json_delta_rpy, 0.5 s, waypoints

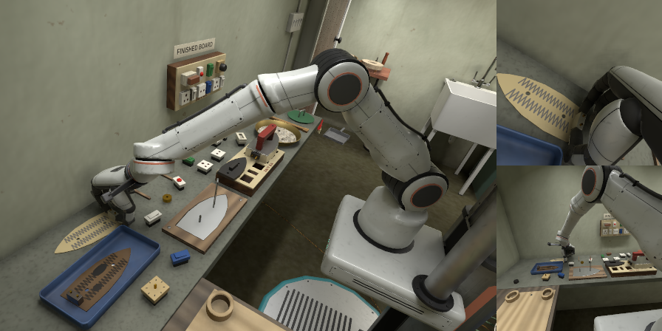R 748 308 4, 1 0 -100, 99 -14 1, 15, tips 24 40 155, 24 91 157, 9 62 105, -14 57 94, -30 56 85. Camera 256 733 642, 26 -79 -56, -89 -41 17

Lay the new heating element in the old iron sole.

{"arm": {"position": {"x": -0.1, "y": 0.2, "z": -0.2}, "grip": 0.00, "thumb": {"thumb_x": 2.3, "thumb_y": 21.4, "thumb_z": -8.0}, "index": {"index_x": 3.6, "index_y": -19.7, "index_z": -9.3}, "middle": {"middle_x": 0.1, "middle_y": -0.7, "middle_z": -9.2}, "ring": {"ring_x": 0.2, "ring_y": 0.8, "ring_z": -7.6}, "little": {"little_x": 1.2, "little_y": 1.1, "little_z": -7.3}}}
